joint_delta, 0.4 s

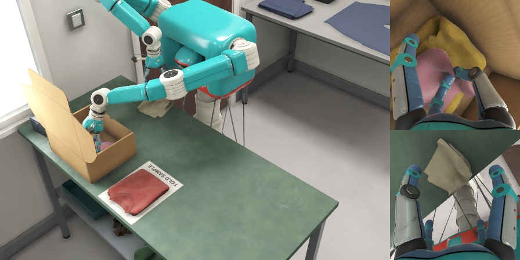R joints 123 41 -103 143 -80 53 112, 225 -100 149, 0 1 -100, -100 -9 0, 126, tips 0 -73 123, 73 0 123, 0 73 123, -73 0 123. L joints 90 5 -86 37 -108 58 62, 658 -15 70, 49 -3 -87, 87 7 49, 0, tips 0 4 122, 76 0 122, 0 -8 120, -75 0 122. Torso joints 416. Base. Camera 1192 1290 1257, -50 -58 -64, -74 67 -3

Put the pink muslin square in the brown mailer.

Rt500500500i500500500m500500499r501500500 L484465479434465442502500t500471474i500500500m500536465r500500500 B500500500
